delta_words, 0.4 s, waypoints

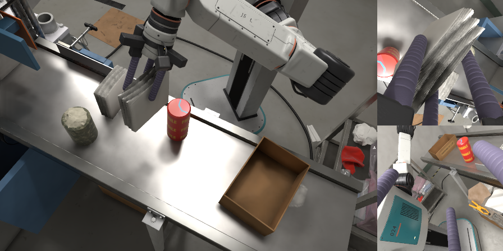R -114 494 925, 44 24 -87, -83 -25 -49, 116. L -77 552 407, -32 86 -39, -86 -44 -27, 55. Camera 1803, 6 87 49, 100 -7 0

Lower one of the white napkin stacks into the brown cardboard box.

R down 1 near 1 L right 128 down 31 near 60 ccw 1 tipright 1 close 6
